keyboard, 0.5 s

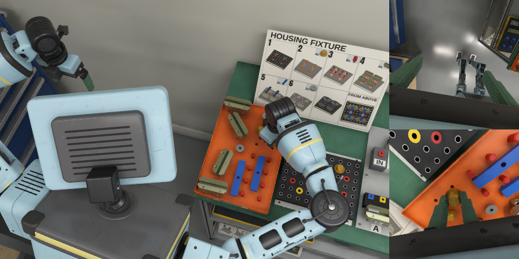R 168 1207 554, 0 100 0, -72 0 -69, 23. L -438 933 644, 0 100 0, 94 0 -35, 110. Base. Camera 1294, -7 89 45, 100 8 0

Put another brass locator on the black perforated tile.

R> d96 f7 s41 q3 x23
